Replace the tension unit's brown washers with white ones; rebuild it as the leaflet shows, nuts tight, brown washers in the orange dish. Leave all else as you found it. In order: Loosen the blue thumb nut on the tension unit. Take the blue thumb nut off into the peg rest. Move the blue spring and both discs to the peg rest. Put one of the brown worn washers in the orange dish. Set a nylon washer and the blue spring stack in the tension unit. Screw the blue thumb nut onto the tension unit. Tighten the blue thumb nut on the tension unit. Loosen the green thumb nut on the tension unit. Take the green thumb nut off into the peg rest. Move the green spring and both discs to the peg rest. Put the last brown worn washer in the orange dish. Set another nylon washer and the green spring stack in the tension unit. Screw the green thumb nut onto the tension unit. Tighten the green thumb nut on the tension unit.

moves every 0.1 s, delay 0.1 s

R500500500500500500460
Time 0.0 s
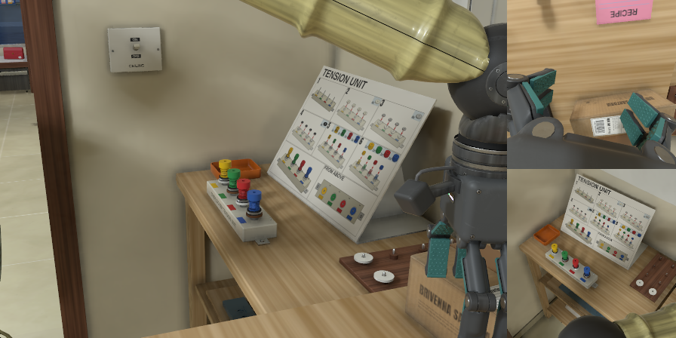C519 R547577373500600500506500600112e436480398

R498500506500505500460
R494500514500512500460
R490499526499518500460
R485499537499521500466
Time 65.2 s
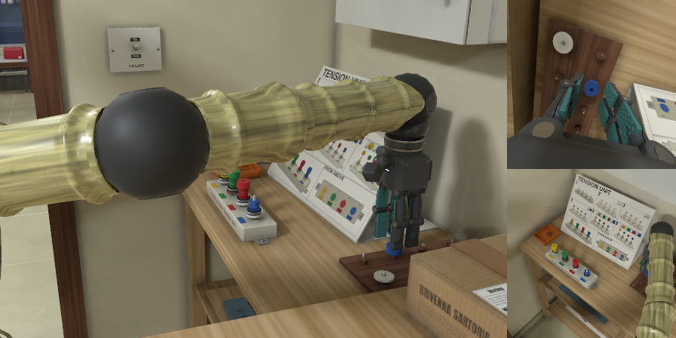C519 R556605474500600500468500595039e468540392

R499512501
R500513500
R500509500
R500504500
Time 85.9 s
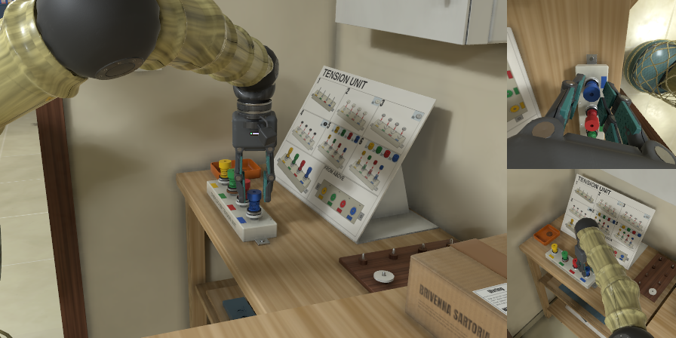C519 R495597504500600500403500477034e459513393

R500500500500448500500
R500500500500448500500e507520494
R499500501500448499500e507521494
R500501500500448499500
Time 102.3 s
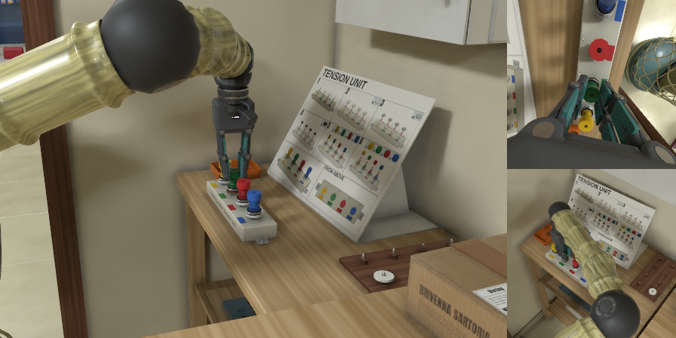C519 R485597535500600500407500462023e465521419

R500499500500447500500e508521496
R500499500500447500500
R500499500500448500500e507520497
R500499500500448500500
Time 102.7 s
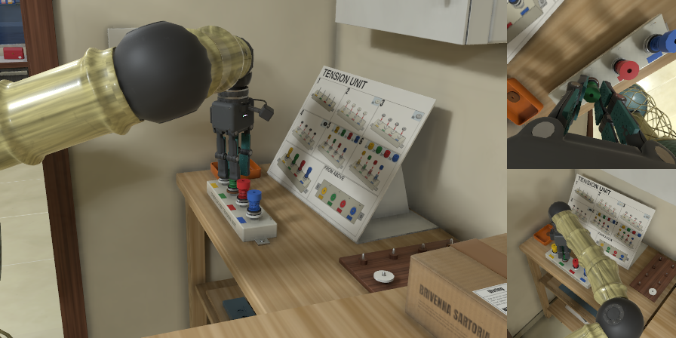C519 R485597535500600500462500408023e468529417

R500499500500448500500e505517498
R500499500500448500500e505517498
R500499500500448500500e505517499
R500499500500458500500
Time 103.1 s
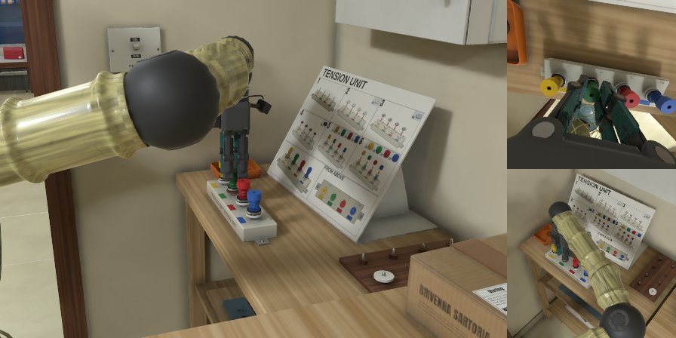C519 R485597536500600500539500408023e471536416

R500499500500478500500
hold
hold
R500499500500501500511
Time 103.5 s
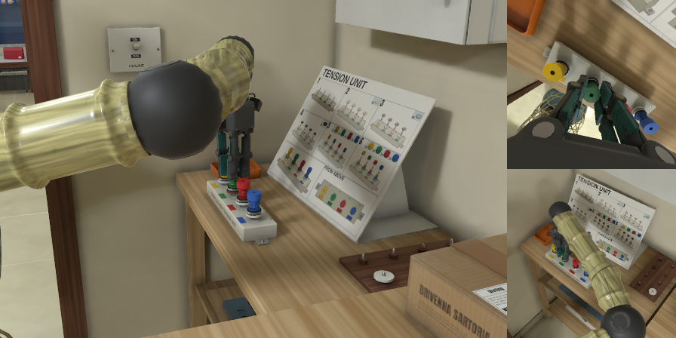C519 R485597536499600500556500417023e471537416

R499499500500505500500
R499499500500523500500e498494499
R499500501500542500500e497490500
R500500501500551500500e496487501
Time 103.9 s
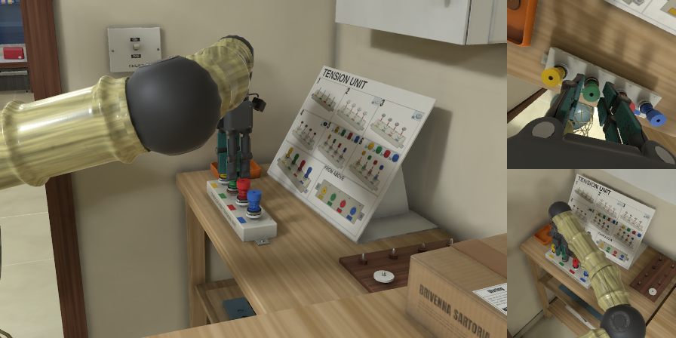C519 R485597535500600500526500403034e470535416

R500500501500552500500
R500500500500552500500e495484501
R500499500501552500500
R500500499501552501500e495484501
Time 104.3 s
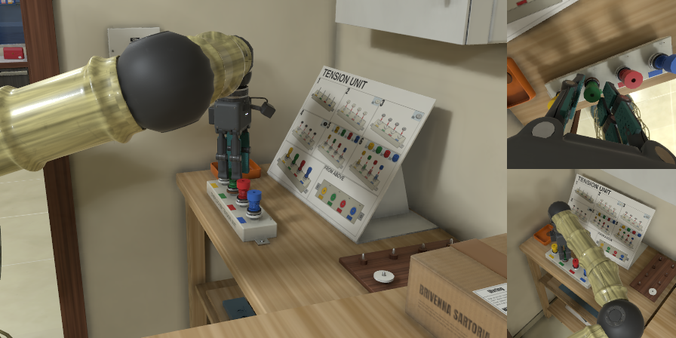C519 R485597536500600500441500419034e468528417

R500499500500552500500e494484503
R499499500500552500500
R500499501500552500500e492480504
R500499500500552501500
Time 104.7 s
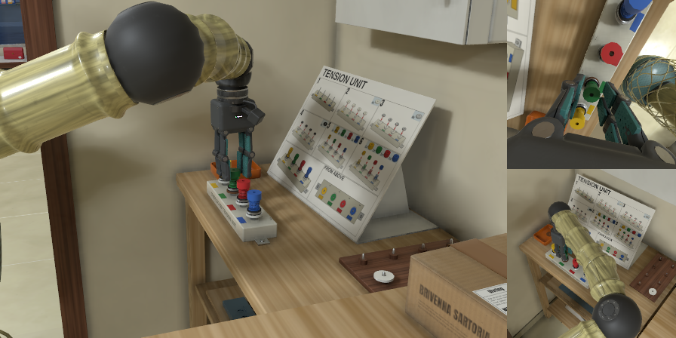C519 R485597536500600500403500476034e465519419

R500500500500552501500e492481505
R500499501500553500500
R499500500500553500500e489479507
R499499500500554500500
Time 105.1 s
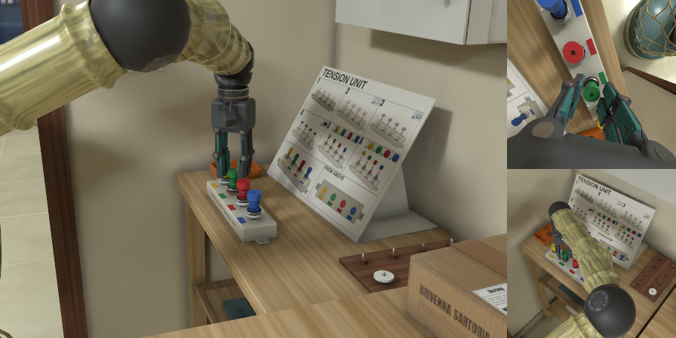C519 R485597536500600500415500553034e460510422

R500499500501555500500e487477508
R501499500501555500500
R500500500500554501500e485476512
R500499500500554501500e484476514
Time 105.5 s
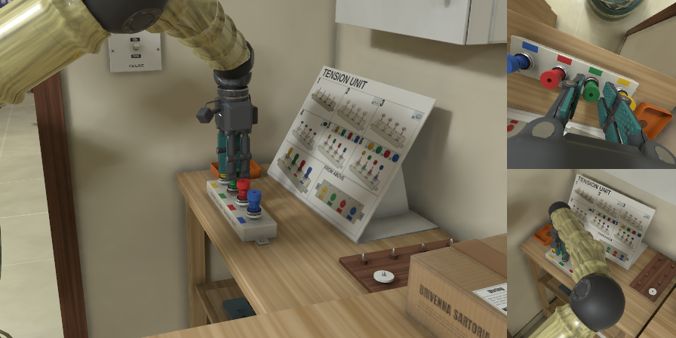C519 R485597536499600500492500600034e454499427

R500499500500554500500e482476515
R499499500500555500500
R499500500500555500500e479475519
R500499500500555500500
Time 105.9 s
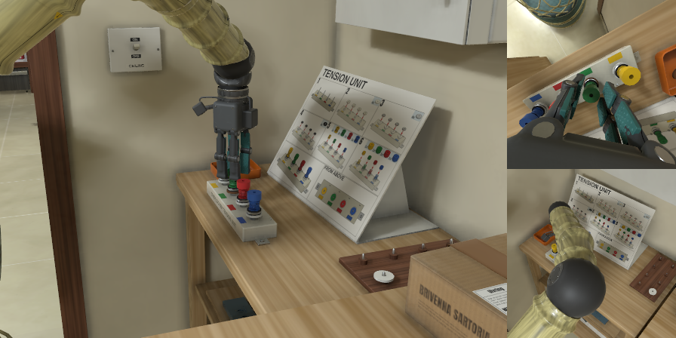C519 R485597536500600500561500580034e445488434

R500500500500554500500e477477522
R500499500500544500466
R500499500500522500500
hold
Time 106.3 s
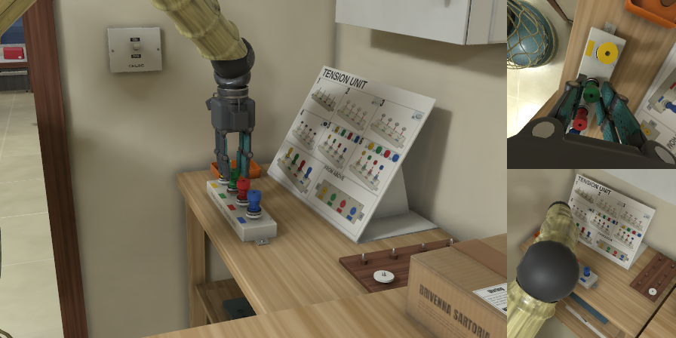C519 R485597536500600500595500531025e437481442

R500500500500499500500
R500500500500488500500
R500500500500467500500e517515483
R500500500500451500500
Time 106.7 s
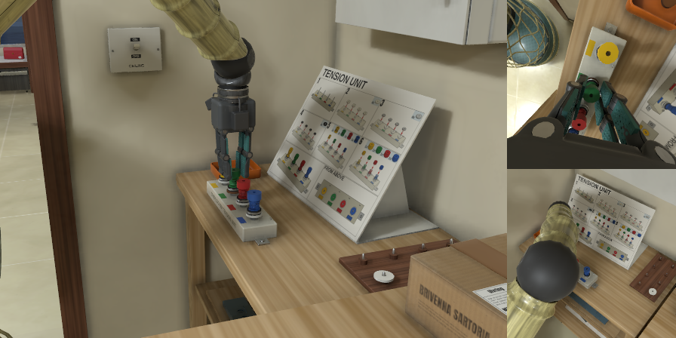C519 R485597536500600500586500551025e440483439

R500500500500445500500e525526476
R500499500500445500500
R500499500501445501500e523528479
R500499501500445501500e523530480
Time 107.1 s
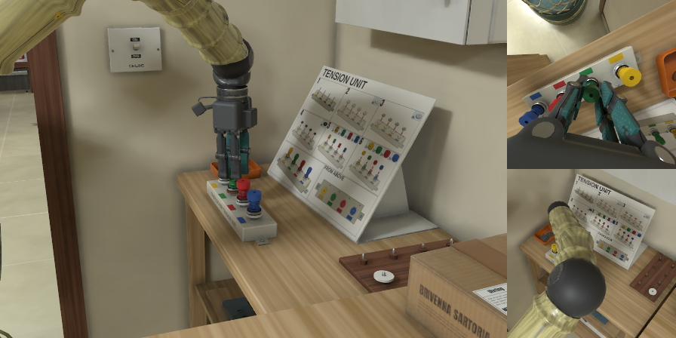C519 R485597536500600500520500598025e450494430

R500499501500445500500
R500499501501445500500e518527485
R500499501501445500500e518528485
R501499501501446500500e516527488
